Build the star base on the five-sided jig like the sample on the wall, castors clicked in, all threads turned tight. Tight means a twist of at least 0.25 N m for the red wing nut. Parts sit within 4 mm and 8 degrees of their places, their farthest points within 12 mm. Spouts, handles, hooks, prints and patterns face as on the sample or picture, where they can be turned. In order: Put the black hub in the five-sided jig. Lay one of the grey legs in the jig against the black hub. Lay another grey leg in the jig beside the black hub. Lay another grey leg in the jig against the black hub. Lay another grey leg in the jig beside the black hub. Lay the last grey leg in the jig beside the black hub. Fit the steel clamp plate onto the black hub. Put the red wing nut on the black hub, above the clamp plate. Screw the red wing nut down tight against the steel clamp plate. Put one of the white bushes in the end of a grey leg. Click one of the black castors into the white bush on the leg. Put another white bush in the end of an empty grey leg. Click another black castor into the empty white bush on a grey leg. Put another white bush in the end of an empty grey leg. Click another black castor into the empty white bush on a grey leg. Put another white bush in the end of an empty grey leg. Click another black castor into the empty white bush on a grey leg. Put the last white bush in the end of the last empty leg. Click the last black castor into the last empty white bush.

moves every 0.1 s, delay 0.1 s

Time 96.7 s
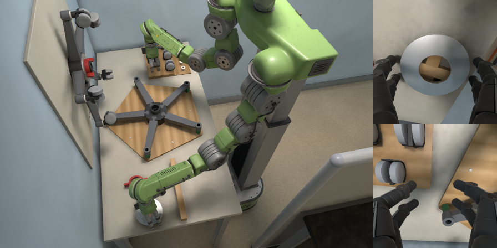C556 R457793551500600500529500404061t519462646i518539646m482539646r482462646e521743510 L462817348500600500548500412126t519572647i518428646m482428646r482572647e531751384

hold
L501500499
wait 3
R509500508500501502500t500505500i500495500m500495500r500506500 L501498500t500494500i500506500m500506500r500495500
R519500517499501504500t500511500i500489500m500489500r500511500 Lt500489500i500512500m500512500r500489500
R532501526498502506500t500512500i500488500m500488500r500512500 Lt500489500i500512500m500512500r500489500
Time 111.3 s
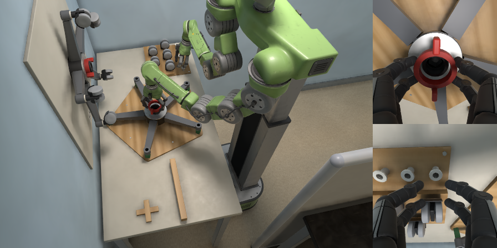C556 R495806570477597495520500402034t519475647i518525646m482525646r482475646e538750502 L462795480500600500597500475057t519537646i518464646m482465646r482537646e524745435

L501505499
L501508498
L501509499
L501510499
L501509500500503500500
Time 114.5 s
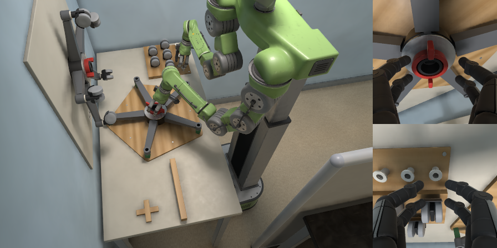C556 R495806570477597495520500402034t519475647i518525646m482525646r482475646e538750502 L466794477464593504456487411079t518547647i518452646m482452647r482546646e544756424

L505497479500500511500m500501500
L499499473
L486500468500500501500
L474501468
L463501477
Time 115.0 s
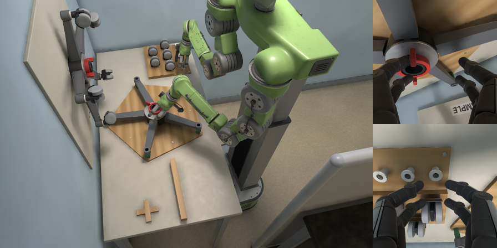C556 R495806570477597495520500402034t519475647i518525646m482525646r482475646e538750502 L465792465449586505459481411080t518547647i518451646m482452647r482546646e554760414

L457501492i500503500
L459500511
L465499526i500503501
L480499538i500502501
L497498543
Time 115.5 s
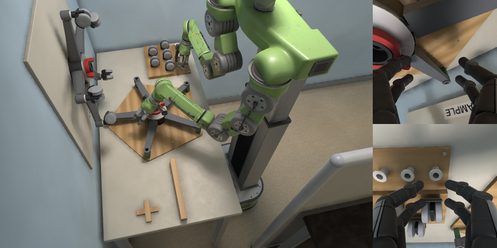C556 R495806570477597495520500402034t519475647i518525646m482525646r482475646e538750502 L444793467449586505459480411077t518547647i518454647m482452647r482546646e538755423

L516499541
L530500534
L541501519i500497500
L546501503
L543501484i500496499
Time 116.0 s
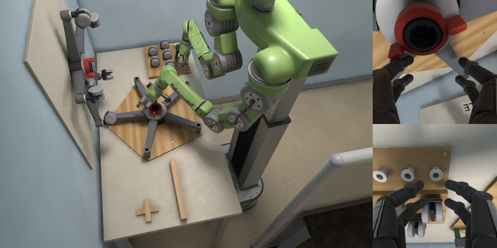C556 R495806570477597495520500402034t519475647i518525646m482525646r482475646e538750502 L453793483448586505459480411075t518547647i518456647m482452647r482546646e541755428

L534500470i500496499
L518500459
L503500455
L485501458
L470501467i500502500
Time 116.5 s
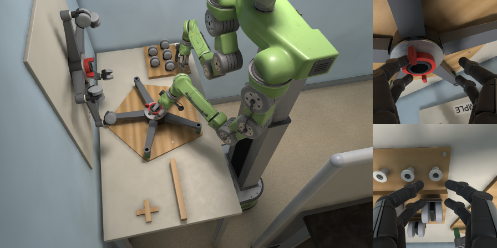C556 R495806570477597495520500402034t519475647i518525646m482525646r482475646e538750502 L466793468448585505459481411081t518547647i518450646m482452647r482546646e554760415

L459500483i500503500
L456500499i500504500
L460499517
L470499531i500503501
L486498541i500502501
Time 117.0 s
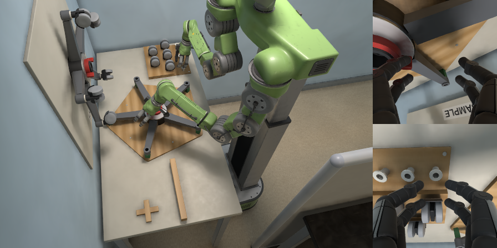C556 R495806570477597495520500402034t519475647i518525646m482525646r482475646e538750502 L447794462449586505459481411078t518547647i518453646m482453647r482546646e543757419

L503499543
L521500538
L535501529i500498500
L544501513i500497500
L546501497i500496500
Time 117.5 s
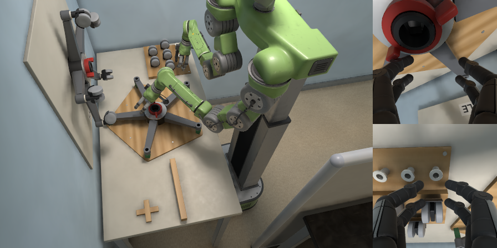C556 R495806570477597495520500402034t519475647i518525646m482525646r482475646e538750502 L452794483449586505459480411075t518547647i518456647m482453647r482546646e542755427

L540500478
L530500465i500496499
L513500457
L497501455
L478500461i500501500
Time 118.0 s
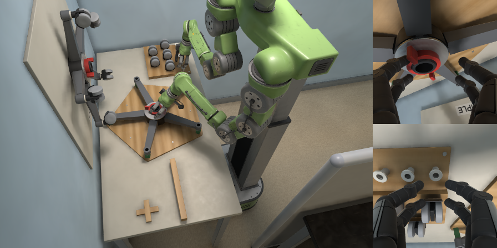C556 R495806570477597495520500402034t519475647i518525646m482525646r482475646e538750502 L467794469448585505459481411081t518547647i518450646m482453647r482546646e554760414

L466500472i500503500
L458500489i500504500
L456500505i500505500
L463499523
L474499534i500503501
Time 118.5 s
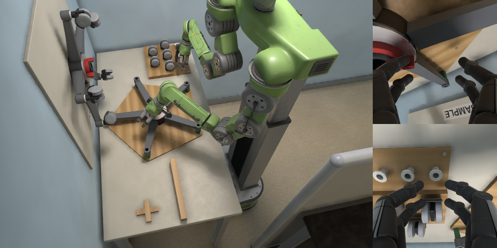C556 R495806570477597495520500402034t519475647i518525646m482525646r482475646e538750502 L448795462449586505459481411079t518547647i518453646m482453647r482546646e542757420

L489499536i500502501
L500498529
L506492511500500498500i500499500
L507485497500501495500
L512489495499501489500i500498500
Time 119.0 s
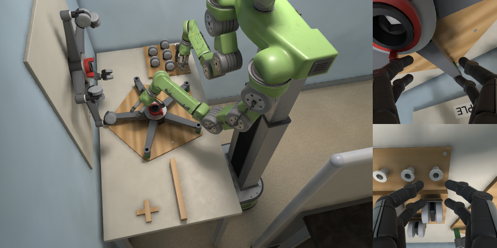C556 R495806570477597495520500402034t519475647i518525646m482525646r482475646e538750502 L444793475450586504459481411075t518547647i518456647m482453647r482546646e536753426

L518498502498501484500i500498500
L522503508498500481500
L523504509498500481500
L523504509498500481500
L523505509499500481500
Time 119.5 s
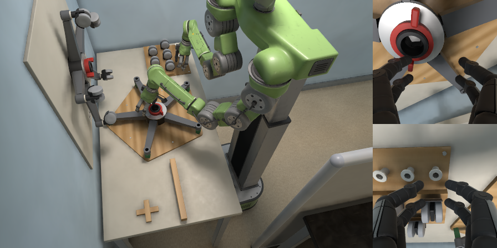C556 R495806570477597495520500402034t519475647i518525646m482525646r482475646e538750502 L453792476474596502454490412078t518547647i518454647m482453647r482546646e530748430

L521511507499499483500
L518517505499499486500
L511520503500499491500
L504517501
L501510499
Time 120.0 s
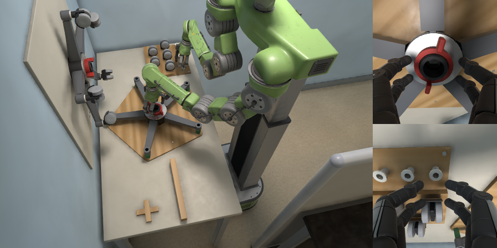C556 R495806570477597495520500402034t519475647i518525646m482525646r482475646e538750502 L463800480500600500454501411078t518547647i518453647m482453647r482546646e525744434

hold
hold
hold
Lt500495500i500505500m500506500r500494500
L501500500t500489500i500511500m500511500r500488500
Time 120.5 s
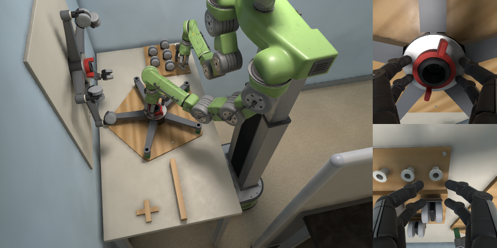C556 R495806570477597495520500402034t519475647i518525646m482525646r482475646e538750502 L463802480500600501454501411078t518547647i518453647m482453647r482546646e525744434

Lt500489500i500512500m500512500r500488500
L501499499t500496500i500506500m500506500r500493500
L501498499t500482496i500528493m500528493r500472493
Lt500465488i500550479m500551479r500450479
Lt500455479i500561464m500562464r500439464
L501498499500504500500t500458481i500559467m500559467r500442467
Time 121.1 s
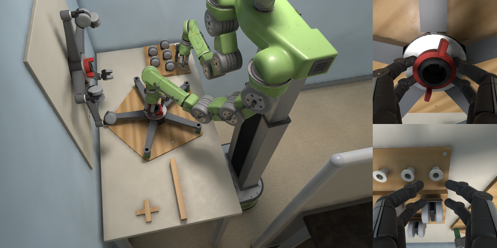C556 R495806570477597495520500402034t519475647i518525646m482525646r482475646e538750502 L463802480500600501454501411056t519535646i518464646m482463646r482535646e525744434

L501498499500521500500t500462484i500555472m500556472r500445472
L501498499500540500500t499466487i500552476m500552476r500449476
L501498500500552500500t499468489i500549479m500549479r500452479
L501498500499554500500t499470489i500547480m500547480r500454480
L501498500499554500500t499470490i500546481m500546481r500455481
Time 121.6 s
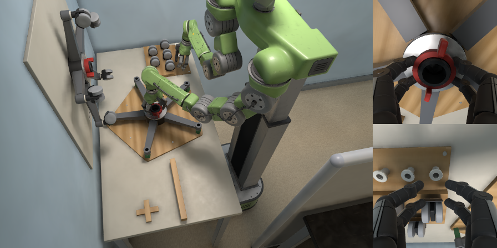C556 R495806570477597495520500402034t519475647i518525646m482525646r482475646e538750502 L462802480501600500409501458055t519534646i518464646m482463646r482535646e525743434

L501498500500551500500t499471491m500546482
L501498499500538500500i500545482r500455482
L501498499500525500500
L501498499499517500500
L501498499499515500500
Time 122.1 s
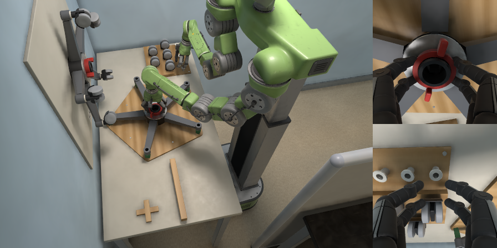C556 R495806570477597495520500402034t519475647i518525646m482525646r482475646e538750502 L462802480501600500401501515055t519535646i518464646m482463646r482535646e525743434

L501498499500516500500
L501498499500516500500
L501498499499512500500
L501498500499508500500
L501498499500506500500
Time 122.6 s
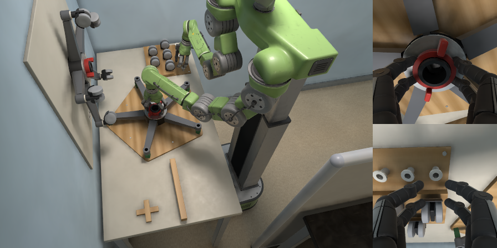C556 R495806570477597495520500402034t519475647i518525646m482525646r482475646e538750502 L462802480500600499407501538055t519535646i518463646m482463646r482535646e525742435

L501498499500506500500
L501498499499506500500e499501502
L501498500499507500500
L501498500500510500500
L501499499500513500500
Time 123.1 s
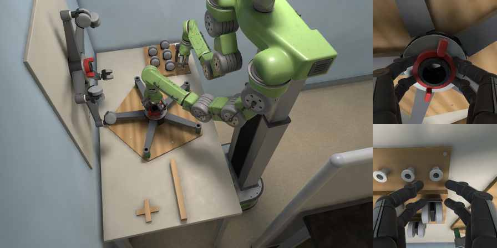C556 R495806570477597495520500402034t519475647i518525646m482525646r482475646e538750502 L462802480500600499411501546055t519535646i518463646m482463646r482535646e525743435

L501499499499515500500
L501499500499516500500
L501499499499516500500
L501499499500516500500i501545482m501545482r501456482
L501499499499513500500
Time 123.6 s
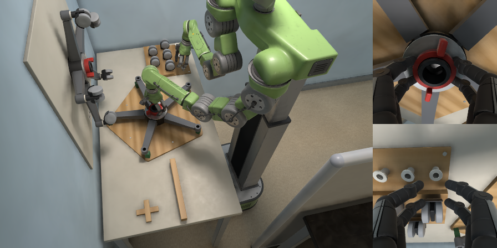C556 R495806570477597495520500402034t519475647i518525646m482525646r482475646e538750502 L463802480500600499425501566055t519535646i518463646m482463646r482535646e524742435

L501499499500499500500i501545482m501545482r501456482
Li501545482m501544482r501456482
Li501545482m501545482r501456482
Li502545482m502545482r502456482
Li502545482m502545482r502456482
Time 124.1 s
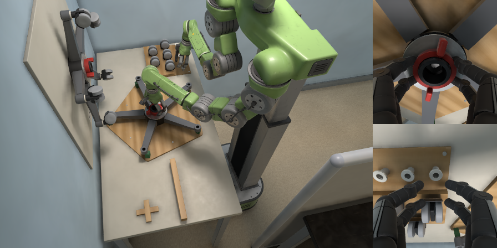C556 R495806570477597495520500402034t519475647i518525646m482525646r482475646e538750502 L463802480501600500425501566055t520535646i518464646m482464646r482535646e525742434

Li502545482m502544482r502456482
L501499499500499500500i502545482m502544482r502456482
L500499499500496500500i502544482m502544482r502456482
L500499499500494500500i502544482m502544482r502456482
L501499499500493501500t498471491i502544483m502545482r502456482
L501499499500491501500i502544483m502545482r502456482
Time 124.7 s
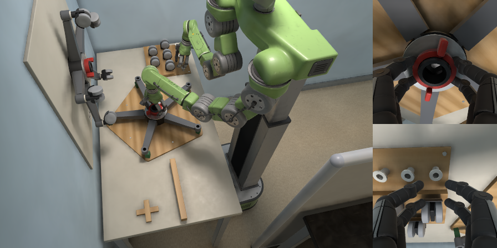C556 R495806570477597495520500402034t519475647i518525646m482525646r482475646e538750502 L463802480500600500421500561055t519535646i518464646m482464646r482535646e525743434

L501499499500491500500i502545482m502545482r502456482
Li502545482m502545482r502456481
L501499500i502545482m502545482r502455482
Li502545482m502545482r502455482
L501499500500498500500i502545482m502545482r502455482
Li502545482m502545482r502455482
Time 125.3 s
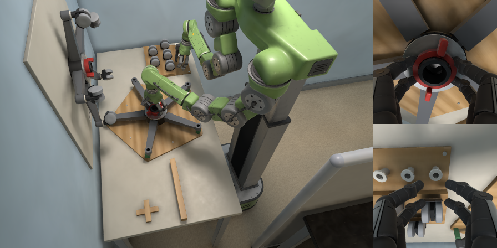C556 R495806570477597495520500402034t519475647i518525646m482525646r482475646e538750502 L463802480501600500417501555056t519535646i518464646m482464646r482535646e524743435

R501500499 Lt499476493i502538487m502538487r502463487
R502505499 L501500499t499491498i501515497m501515497r501485497
R502512498 Lt500501500i500500501m500500501r500500501
R502517498 Lt500501500i500499500m500499500r500501500
R501519498 L501500499t500501500i500499500m500499500r500501500
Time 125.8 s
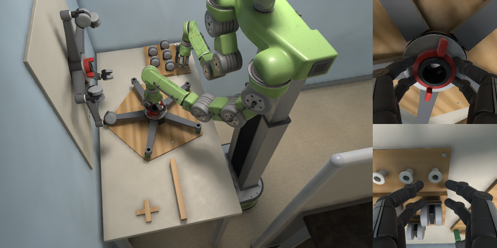C556 R495808570477597495520500402034t519475647i518525646m482525646r482475646e538751502 L463802480501600500416501555058t519536646i518462646m482462646r482536646e524742435

R501516499 L501500499t500502500i500499500m500499500r500502500
R501511499 Lt500505500i500496500m500496500r500505500
R501505499 Lt499510500i500490500m500491500r500511500
Lt499508500i500490499m500490499r500512500
Li500491499m500494499r500511500
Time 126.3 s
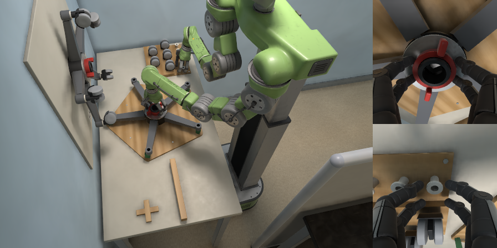C556 R495815569477597495520500402034t519475647i518525646m482525646r482475646e539753501 L462802480501600500416501554074t519545646i518455647m482455647r482543646e524742435

Li500499500m500499500r500508500
Rt500502500i500498500m500498500r500502500 L501498500
R501500500t500508500i500493500m500492500r500507500 L501491500i500503501r500502501
R502500500t500512500i500488500m500488500r500511500 L501481499m500501500r500497500
Rt500512500i500488500m500488500r500512500 L502473493500496500500i500501500r500495500
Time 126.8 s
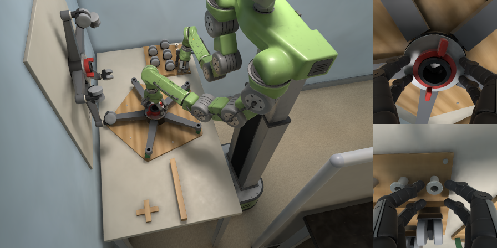C556 R495816569477597495520500402026t519480647i518521647m482521647r482479646e539753501 L462800480501600500416501554079t518547646i518452647m482452646r482553647e524742435

R502498499501500500500t500503499i500496499m500496499r500504499 L502470484500491500500r500495500
R501498499t500506498i500491497m500492497r500509497 L503478468501482500500
Rt500509496i500486494m500489495r500511495 L504488453502473499500
Ri500487495 L504495443502467499500
Rt500509496i500487495m500493497r500507497 L504496442502465499500
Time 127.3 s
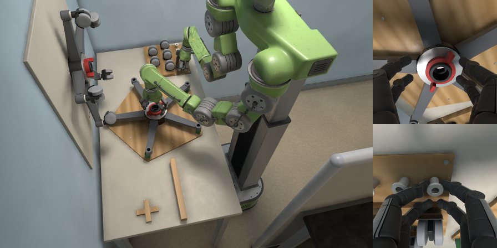C556 R495815570477597496520501402011t519487646i518514646m482508644r482492644e539753501 L463790469500600502406500533078t518547646i518453647m482453646r482548647e527744428

Rr500505498 L505496442502465499500
R501498500 L506497442502466500500
R501490500t500509497 L506497443502466500500
R501479500 L506497442502465500500
R501464499 L506496442502465501500
